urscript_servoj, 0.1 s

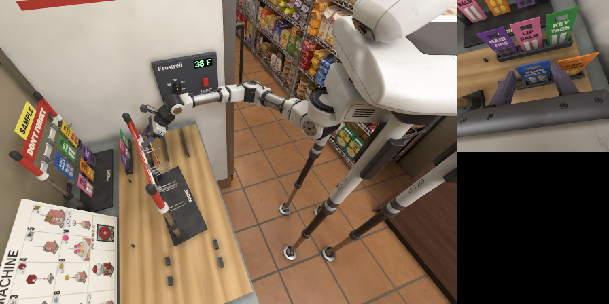R joints 53 79 -81 88 68 -52 15, 954 -30 985, 69 28 -67, 37 -93 0, 60. Torso joints 668. Base. Camera 529 583 1683, 5 -62 -78, -100 -6 -1
servoj([0.9184, 1.3822, -1.4087, 1.5342, 1.1816, -0.9030, 0.2553])
rq_move(117)
set_torso([0.668])
set_base([0.000, 0.000, 0.0000])

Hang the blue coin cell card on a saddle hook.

servoj([0.8944, 1.3903, -1.4217, 1.4944, 1.2004, -0.8913, 0.2400])
set_base([0.000, 0.000, -0.0001])
